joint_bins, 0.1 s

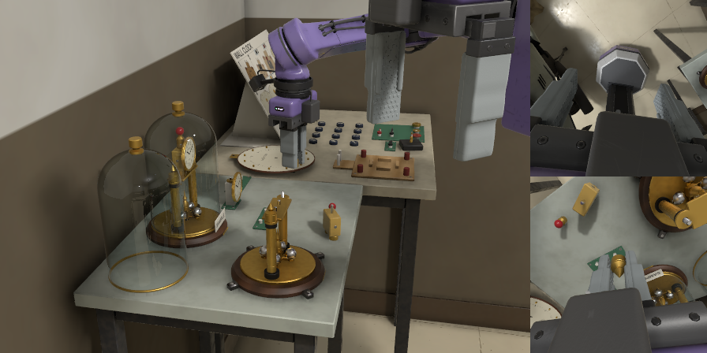R joints 120 111 54 126 -67 -110 -68, 334 -448 165, 0 0 -100, 85 53 0, 18. L joints 142 19 46 82 -9 -99 70, 531 125 414, 0 0 -100, 0 -100 0, 94. Torso joints 820. Base. Camera 836 473 551, -40 -84 -37, -90 44 -2

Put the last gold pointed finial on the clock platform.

132 116 125 126 133 131 94 0 128 128 128 128 128 128 128 255 128 128 128 128
